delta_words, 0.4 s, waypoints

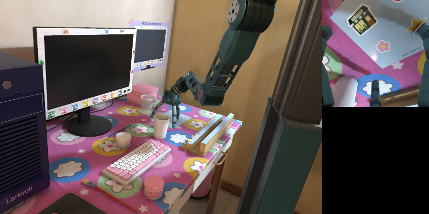R 95 520 1174, -6 100 -7, 98 4 -20, 148, tips 0 -84 152, 74 42 153, -73 42 153. Base. Camera 548, 4 36 93, 99 -11 0

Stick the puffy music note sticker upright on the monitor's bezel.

R up 22 tipaway 0t500500500i500500500m500500500 B500500500
